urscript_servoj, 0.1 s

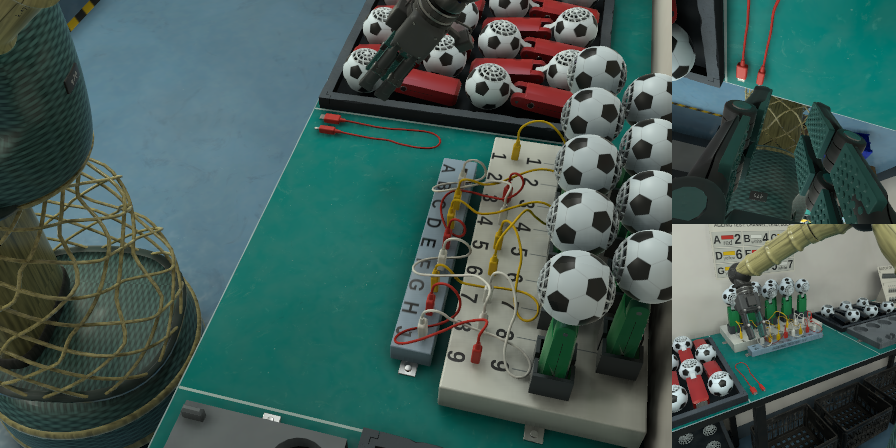R joints 134 5 22 78 -4 -89 30, 751 -66 166, -53 10 -84, -19 -98 1, 32. Torso joints 517. Camera 798 -1071 889, -9 68 -73, 100 8 -5
servoj([2.3424, 0.0794, 0.3831, 1.3565, -0.0703, -1.5549, 0.5217])
rq_move(182)
set_torso([0.517])

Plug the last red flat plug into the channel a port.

servoj([2.2858, 0.0686, 0.4333, 1.3278, -0.0016, -1.6673, 0.5635])
